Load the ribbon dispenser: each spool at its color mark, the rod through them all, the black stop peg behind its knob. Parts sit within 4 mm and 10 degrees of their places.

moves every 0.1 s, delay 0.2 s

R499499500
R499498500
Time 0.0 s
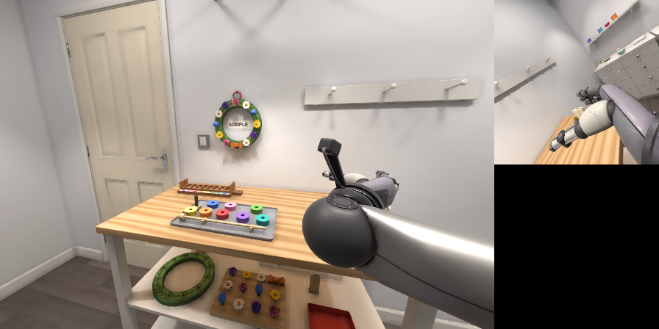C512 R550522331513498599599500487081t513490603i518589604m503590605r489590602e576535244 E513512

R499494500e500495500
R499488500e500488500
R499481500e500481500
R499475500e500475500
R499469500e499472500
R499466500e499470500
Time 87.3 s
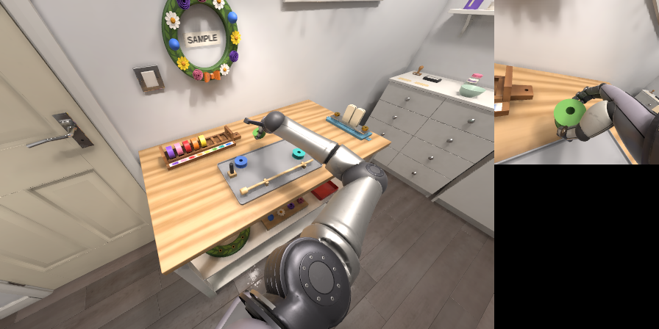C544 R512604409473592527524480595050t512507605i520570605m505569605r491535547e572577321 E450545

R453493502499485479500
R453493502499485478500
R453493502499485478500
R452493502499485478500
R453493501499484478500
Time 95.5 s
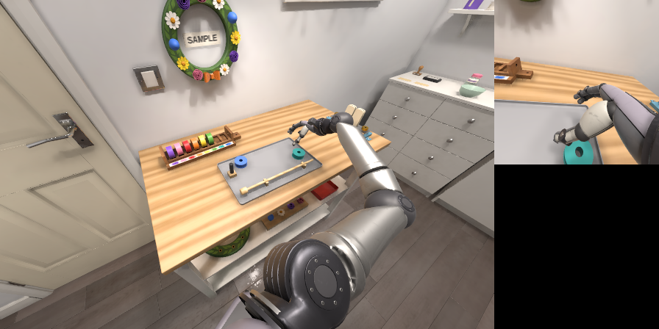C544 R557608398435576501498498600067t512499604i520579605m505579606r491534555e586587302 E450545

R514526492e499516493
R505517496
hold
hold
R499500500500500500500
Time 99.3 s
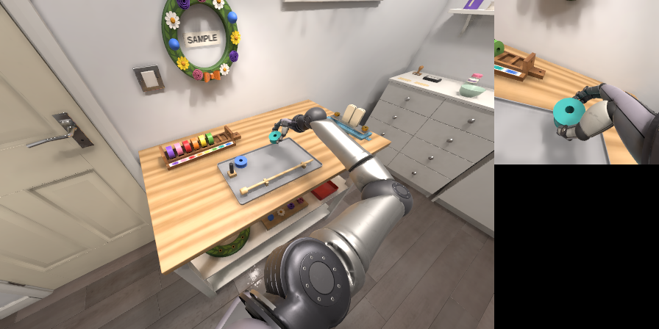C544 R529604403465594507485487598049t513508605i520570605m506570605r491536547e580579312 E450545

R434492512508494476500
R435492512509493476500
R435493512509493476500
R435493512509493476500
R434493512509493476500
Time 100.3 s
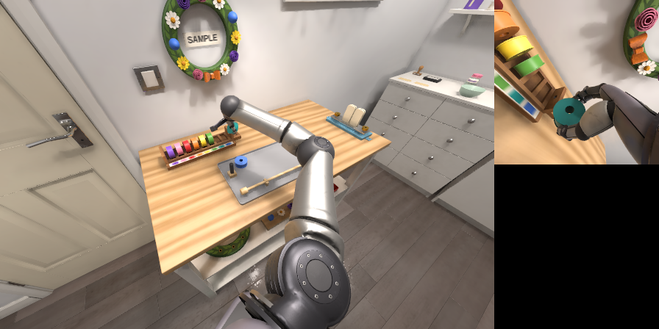C544 R478600414527592529456485588049t513508605i520570605m506570605r491536547e539569337 E450545

R467526505505496488500
R482524502503498493500
R493516500
hold
hold
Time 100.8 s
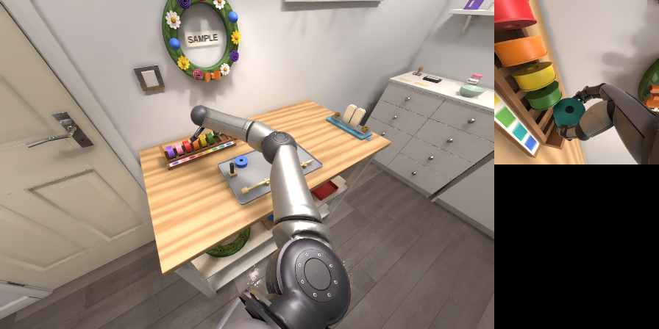C546 R463607412541584536451487586049t513508605i520570605m506570605r491536547e519569333 E450545

hold
hold
R500502499501500498500
R499505499502501496500
R499507499
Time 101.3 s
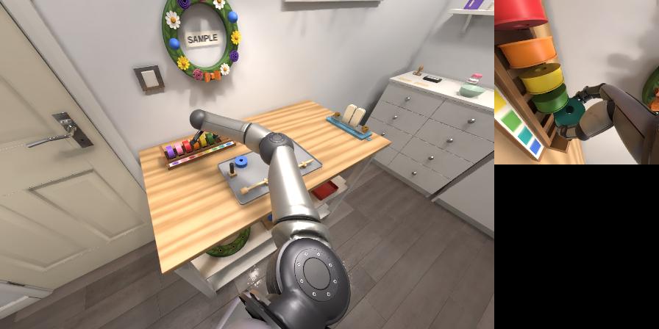C544 R466609416541583537449487585049t513508605i520570605m506570605r491536547e522571338 E450545

R499508499
R501506500501500499500
R502505500
R503503501
R503502500501500499500
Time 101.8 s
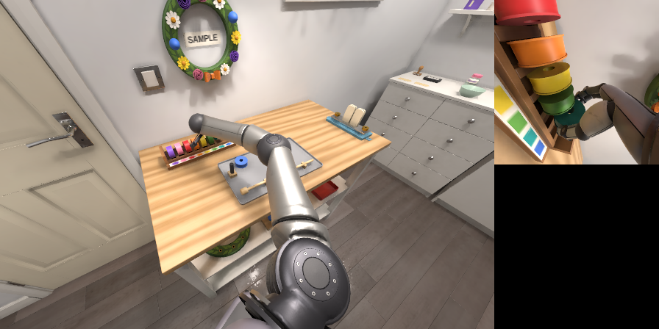C544 R466612416544581538450487585049t513508605i520570605m506570605r491536547e521571338 E450545

R501503499503500496500
R498505497505500492500
R495507496507500488500e487508500
R493508495508500486500t501513499i499493500m499493499e484508499
R494506496507500489500t500505500i500498500m500498500
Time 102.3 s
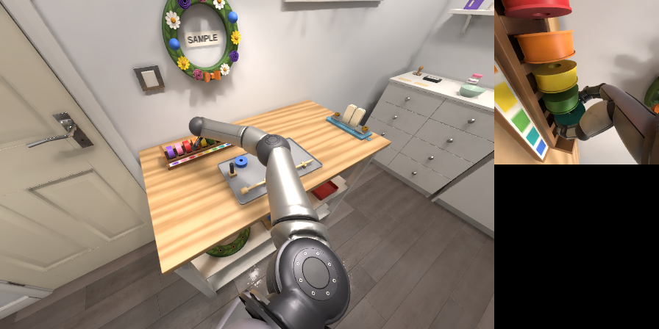C544 R466614416551575542449487585049t513508605i520570605m506570605r491536547e520572338 E450545

R497503497t500499500i500501500m500501500
Rt500498500i500502500m500502500
Rt500497500i500503500m500503500
Rt500496500i500504500m500504500
Rt500495500i500505500m500506500r500499503
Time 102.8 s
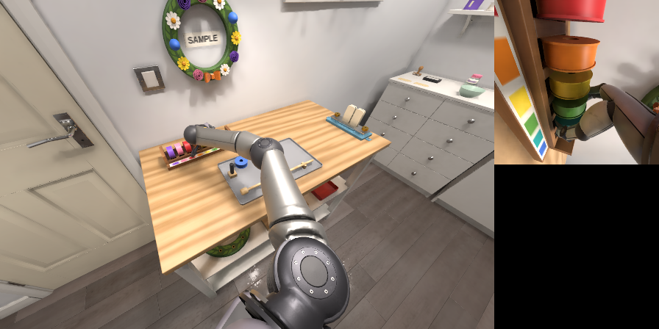C544 R465616416556569546448487584054t513506605i520573605m505572605r491536547e517574338 E450545

Rr500498505
Rr501498506
hold
Rr500500503
Rr500500502
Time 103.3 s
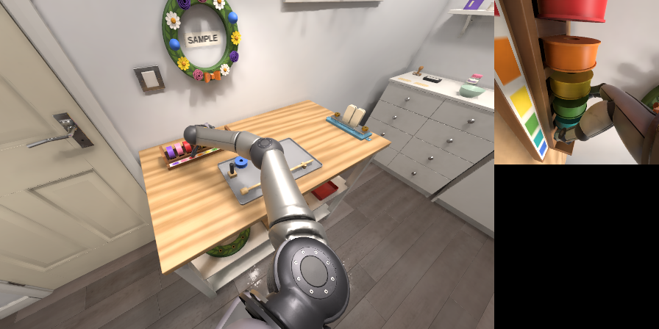C544 R465616416556569546448487584064t513501605i520578605m506578605r492534554e517574338 E450545

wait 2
R500493499t500499500i500501500m500501500
R501486498
R503473496499502504500
R506464492498503508500
R511463488497505514500
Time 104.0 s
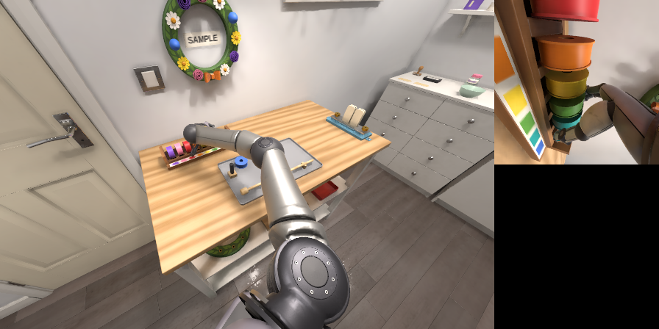C544 R465611415555570545449486585066t513500605i520579605m506579605r492534555e517573338 E450545

R515469485496506518500
R517479483496507522500
R518487482496508523500
R519493481495508524500
R519497481495509524500
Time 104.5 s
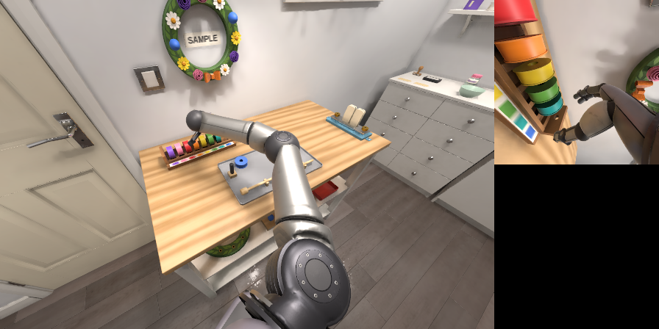C544 R470602410539584537460479589066t513500605i520579605m506579605r492534555e529569338 E450545

R519499481495508524500
R519500481495509524500
R519500481495508524500
R519500481495508523500
R519501481495508523500
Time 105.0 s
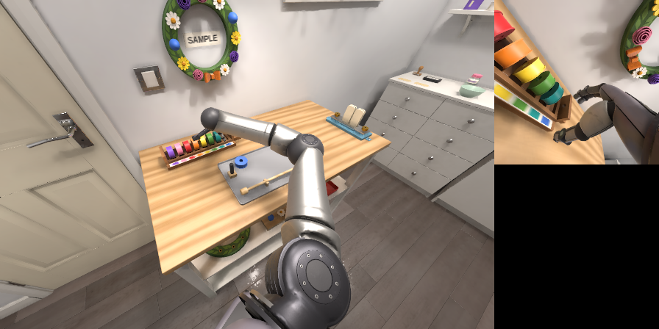C544 R476602403516595529476476594066t513500605i520579605m506579605r492534555e544570336 E450545

R519501481495508523500
R519501481495508524500
R519501481495508524500
R519501480495508524500
R519502480495508524500
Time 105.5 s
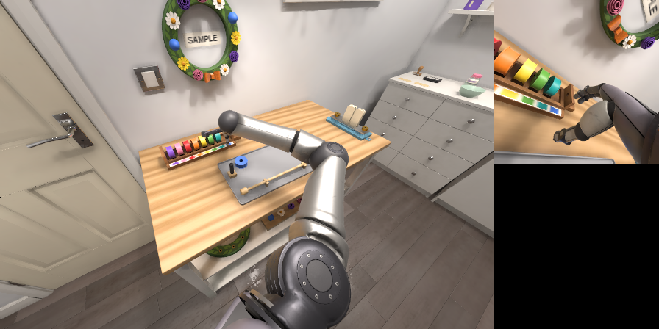C544 R484603396485597521496478597066t513500605i520579605m506579605r492534555e558573330 E450545

R519502480495508524500
R518503481495508524500
R518503481495508524500
R518505481495508524500
R518508481495508524500e530505470
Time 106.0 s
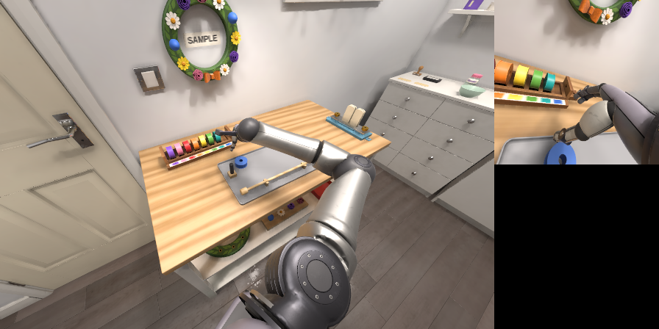C544 R490604389457589518512486598066t513500605i520579605m506579605r492534555e571576322 E450545

R518512481495508523500
R517521482496508521500
R515528484496507519500
R510530488
R505526493498502508500
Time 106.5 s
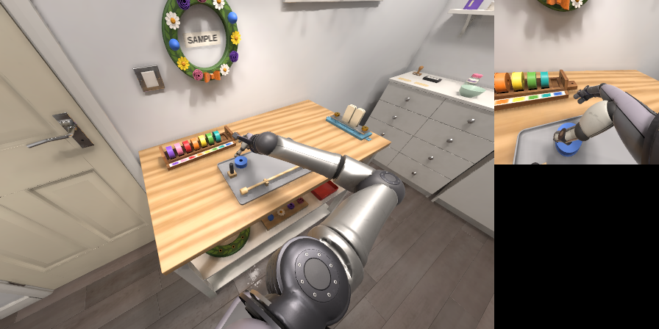C544 R496609383437575518524497597066t513500605i520579605m506579605r492534555e581579311 E450545

R501517496
hold
hold
hold
hold
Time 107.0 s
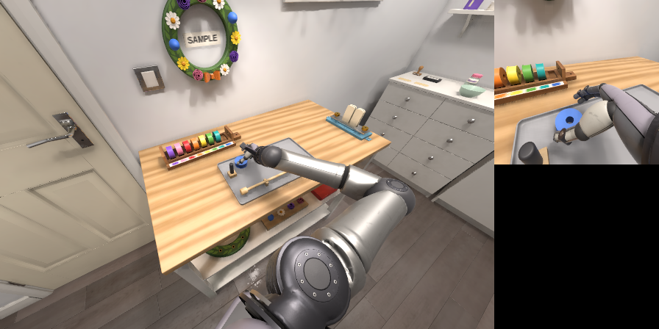C544 R497616381432571518526500596066t513500605i520579605m506579605r492534555e583580308 E450545

hold
hold
R499500500
R498500501
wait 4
R499503499
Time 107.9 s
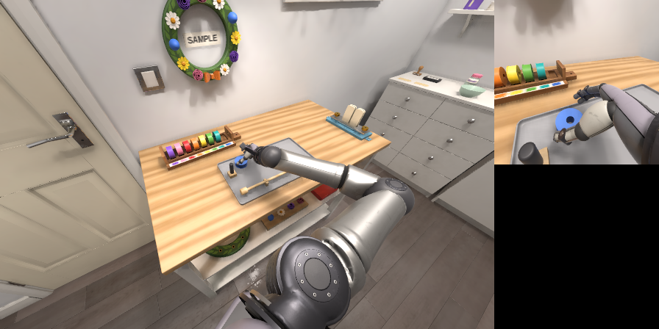C544 R497616381432571518526500597066t513500605i520579605m506579605r492534555e583580308 E450545

R499507499
R499514500
R499518500
R499518500
R499515499
R499509499
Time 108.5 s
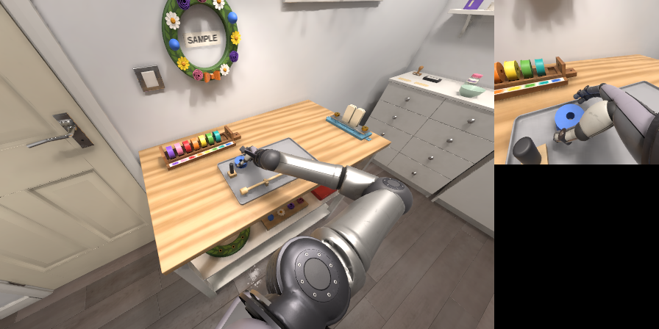C544 R497622381432571518526500596066t513500605i520579605m506579605r492534555e582580309 E450545

R499505499
hold
Rt500503500i500496500m500496500
Rt500511500i500488500m500488500
Ri500488500
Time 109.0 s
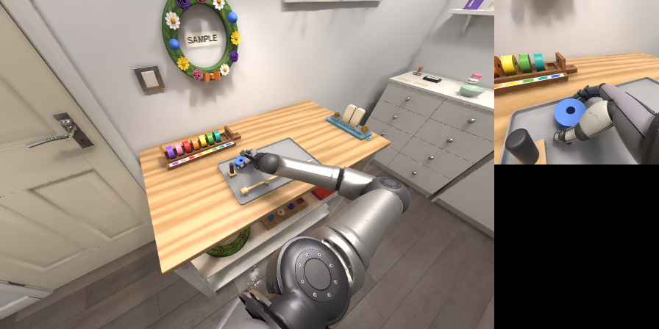C544 R497624381432571518526500596065t513500605i520578605m506579605r492534555e582581309 E450545

Rt500510500i500495500m500495500
Rt500501500i499499500
Rt500508500i499496500m499496499r500500499
Rt501515499i499492500m499493499r500500497
Rt501517498i499491499m499492498
R499499499t501518498i499491499m500491498
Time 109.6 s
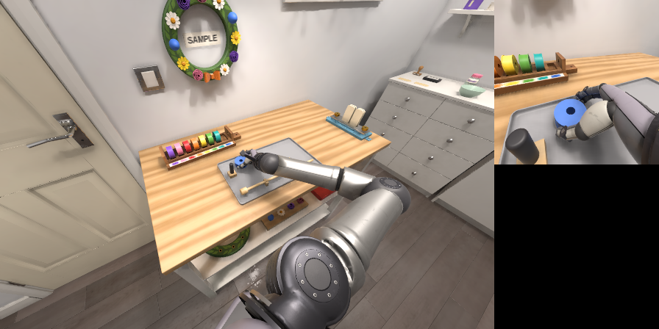C544 R497624381432571518526500597050t513507605i520570606m505570605r492534553e582581309 E450545

R499494499i499490499m500490498r500500498
R499486500500500499500r500500498
R498472503501499497500m500491499r500500498
R495461507501497493500
R491458513502494487500r500500498
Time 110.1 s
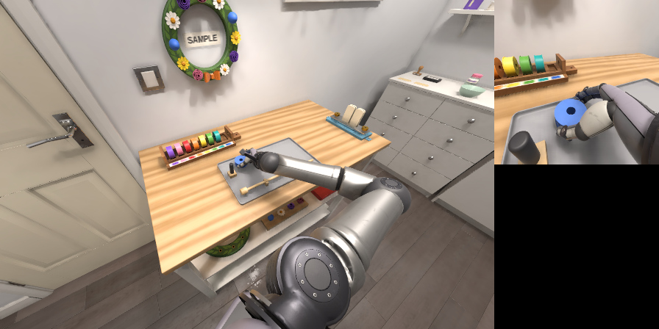C544 R497619382433572518526499597049t513507605i520569605m505570605r492534550e582580309 E450545

R487462518502491482500
R485470521503490479500
R484478522503489478500t500518498r500501498
R483484522503489478500
R483488522503488478500
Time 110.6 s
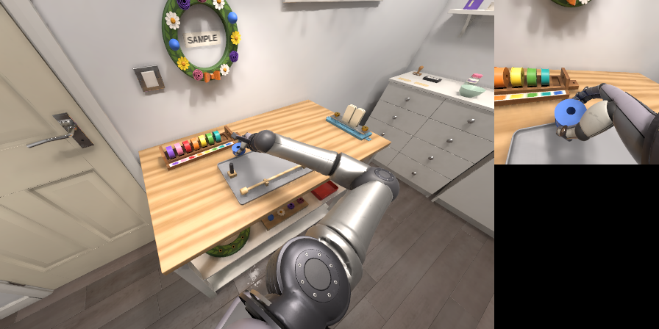C544 R493608388448584515515492599049t513507605i520569605m505570605r492534548e576577317 E450545

R483490522503488477500
R483491522504489477500r499501500
R483492522504489477500
R483492522504489477500
R484492522503489477500
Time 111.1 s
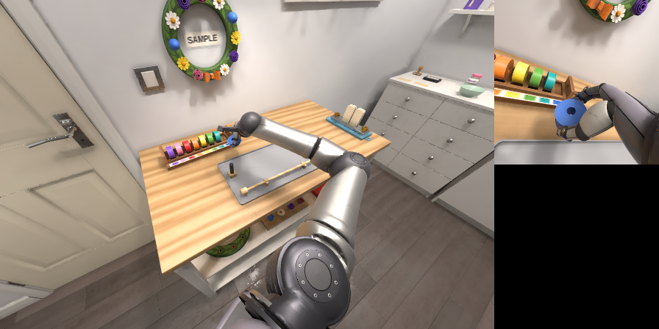C544 R487604397473596513496486599049t512507605i520569605m505570605r491536547e564574327 E450545

R484492522503489477500
R483493522503489477500
R483493522504489477500
R483493521504489477500
R484493521504488477500e460495512
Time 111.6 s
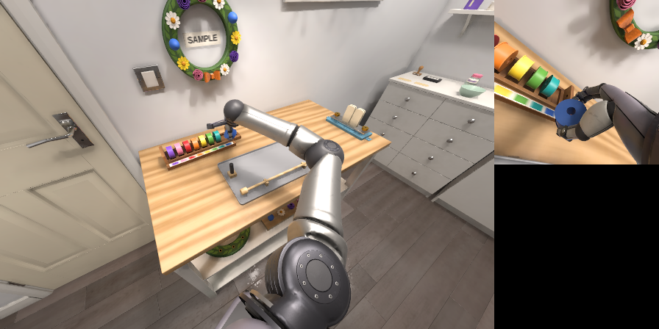C544 R481602407504599515475486596049t512507605i520569605m505570605r491536547e549571334 E450545

R484494521504488477500
R484496521503489477500
R484499521503489477500
R484503521503489477500
R485512519504489479500
